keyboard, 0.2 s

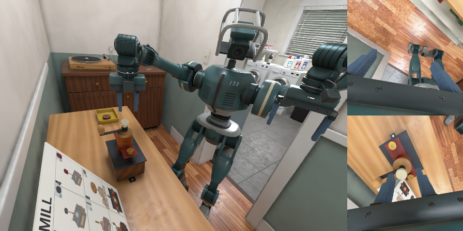R -132 267 517, 0 100 0, 96 0 28, 43. L 392 213 404, 0 100 0, -82 0 57, 110. Base. Camera 529, 6 47 88, 99 -13 0

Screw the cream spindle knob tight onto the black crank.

R> d17 r6 w42 q12 z17
